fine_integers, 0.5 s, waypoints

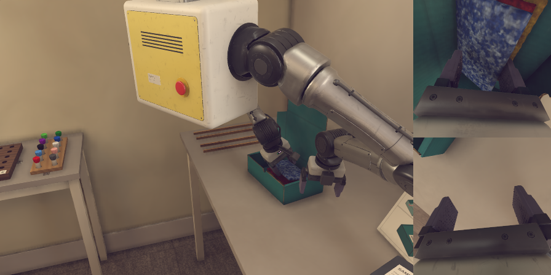R 250 -251 922, 7 20 -98, 64 -76 -11, 94. L 372 -36 864, 42 -16 -90, -84 32 -45, 61. Base. Camera -615 -711 1565, 61 66 -44, 72 -69 -6
25048,-25060,92163,-27965,-10064,-2040,9361,37222,-3635,86396,-16033,23280,-5440,6072,0,0,0

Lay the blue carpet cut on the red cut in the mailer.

25052,-25051,92166,-27961,-10062,-2043,9361,37064,-3581,88310,-16993,24660,-2866,5977,5,11,-1
